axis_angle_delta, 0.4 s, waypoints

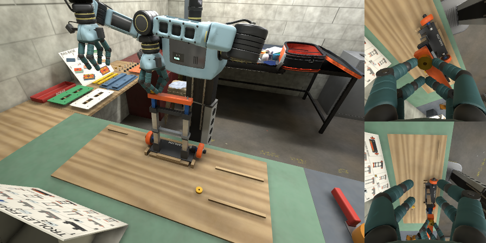R 463 -189 440, -2 0 -100, -97 -22 1, 40, tips 18 -28 131, 19 28 131, -19 28 131, -19 -28 131. L 399 23 363, 2 8 -100, -94 34 0, 22, tips 19 18 130, 19 -20 131, -19 -7 127, -19 7 127. Base. Camera 876 408 652, -71 -39 -58, -50 86 3

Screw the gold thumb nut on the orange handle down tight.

right position: 0.0 0.0 0.0; rotation: -0.98 0.20 0.02 0.1; gripper: 4.0; thumb: 0.0 0.0 0.0; index: 0.0 0.0 0.0; middle: 0.0 0.0 0.0; ring: 0.0 0.0 0.0
left position: 0.7 -0.4 0.1; rotation: 0.00 -0.02 -1.00 25.2; gripper: 0.7; thumb: 0.0 -0.8 -0.3; index: 0.0 1.5 -0.5; middle: 0.0 0.1 -0.1; ring: 0.0 -0.1 -0.1
base: 0.0 0.0 0.0
